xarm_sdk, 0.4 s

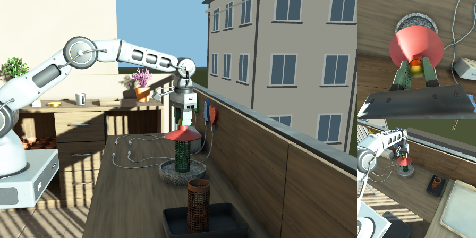R 640 102 217, 0 0 -100, -42 91 0, 28. Camera 474 -942 456, 14 97 -22, 99 -14 1
arm.set_servo_cartesian([640.0, 101.7, 216.8, 179.9, 0.0, -155.2])
arm.set_gripper_position(256)

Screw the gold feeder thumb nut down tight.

arm.set_servo_cartesian([639.9, 100.6, 217.7, 179.9, 0.0, -154.7])
arm.set_gripper_position(364)
